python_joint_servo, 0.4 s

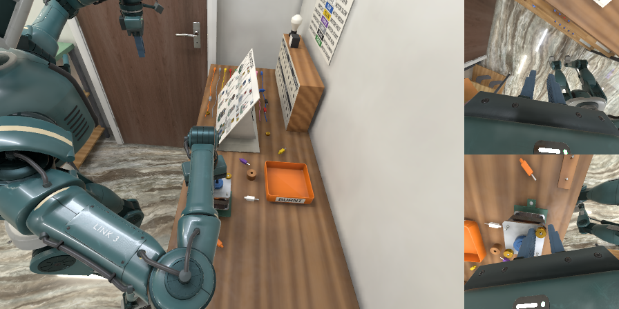R joints 73 58 -80 123 -99 91 164, 373 -219 117, 0 1 -100, -99 17 0, 26. L joints 121 68 -94 116 -68 107 35, 360 299 324, 1 -1 -100, -27 -96 0, 23. Torso joints 444. Base. Camera 221 -582 687, 37 58 -72, 87 -48 7
right.servo_j([1.283, 1.015, -1.397, 2.150, -1.737, 1.582, 2.861])
right.gripper.move(0.026)
left.servo_j([2.112, 1.195, -1.635, 2.032, -1.190, 1.859, 0.615])
left.gripper.move(0.023)
torso.move(0.444)
base.move(0.000, 0.000, 0.000)

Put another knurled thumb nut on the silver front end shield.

right.servo_j([1.318, 1.017, -1.367, 2.156, -1.688, 1.622, 2.863])
